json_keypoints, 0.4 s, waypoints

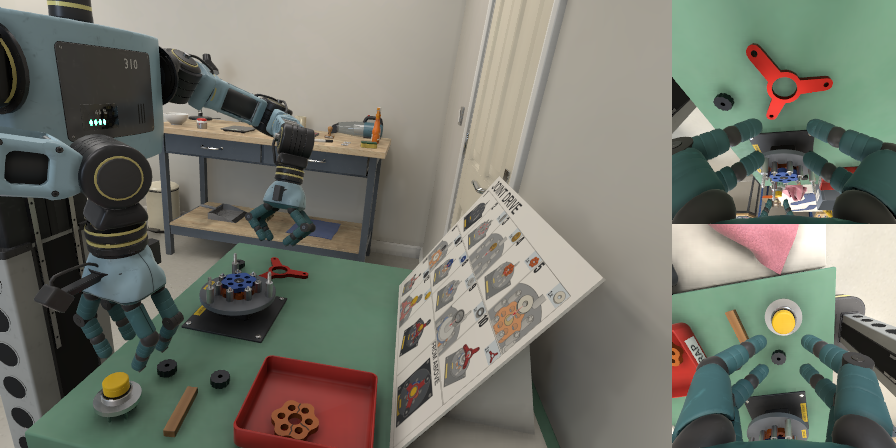R 333 -250 77, 0 3 -100, -100 9 0, 35, tips 19 -25 131, 19 26 131, -19 26 131, -19 -26 131. L 376 116 73, -2 -34 -94, 100 -7 0, 39, tips 19 28 112, 19 -27 112, -19 -27 111, -19 27 112. Base. Camera 647 -584 403, -20 92 -34, 97 24 9
{"right": {"points": [333.1, -253.4, 197.3, 360.7, -252.1, 77.3, 305.9, -247.3, 77.4], "thumb": [18.5, -25.5, 131.4], "index": [18.6, 25.7, 131.3], "middle": [-18.6, 25.8, 131.3], "ring": [-18.6, -25.7, 131.2]}, "left": {"points": [378.1, 156.7, 185.8, 404.9, 114.2, 72.9, 346.4, 118.2, 72.8], "thumb": [18.5, 27.7, 112.1], "index": [18.6, -27.1, 111.9], "middle": [-18.6, -27.1, 111.4], "ring": [-18.6, 27.1, 111.6]}, "base": [0.0, 0.0, 0.000]}

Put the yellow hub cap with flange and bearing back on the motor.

{"right": {"points": [331.9, -261.6, 188.4, 359.2, -263.9, 68.4, 304.2, -258.4, 68.5], "thumb": [18.5, -25.7, 131.5], "index": [18.6, 26.1, 131.3], "middle": [-18.6, 25.7, 131.3], "ring": [-18.6, -25.6, 131.3]}, "left": {"points": [378.5, 157.0, 185.6, 405.3, 114.5, 72.7, 346.5, 118.5, 72.6], "thumb": [18.5, 27.9, 112.2], "index": [18.6, -27.4, 112.0], "middle": [-18.6, -27.3, 112.3], "ring": [-18.6, 27.1, 112.1]}, "base": [0.0, -0.1, 0.000]}
